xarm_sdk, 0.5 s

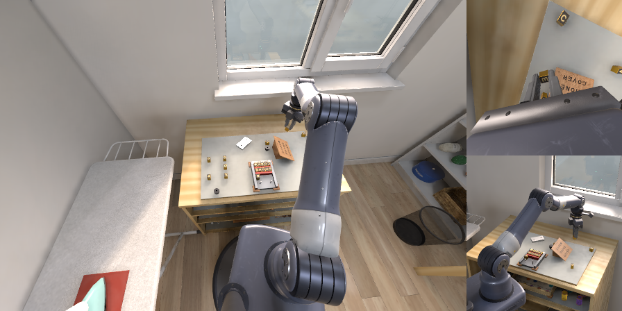R 692 49 102, 0 0 -100, -54 -84 0, 19. Base. Head 15 55. Camera 13 172 724, 55 15 -82, 26 -97 0
arm.set_servo_cartesian([692.4, 49.1, 102.1, -179.9, -0.3, -32.6])
arm.set_gripper_position(148)
base.move(0.0, 0.0, 0.0)
head.move(14.9, 54.9)

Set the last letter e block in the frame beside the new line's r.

arm.set_servo_cartesian([548.5, 89.0, 116.1, -180.2, 0.1, -50.6])
arm.set_gripper_position(80)
base.move(0.0, 0.1, 0.0)
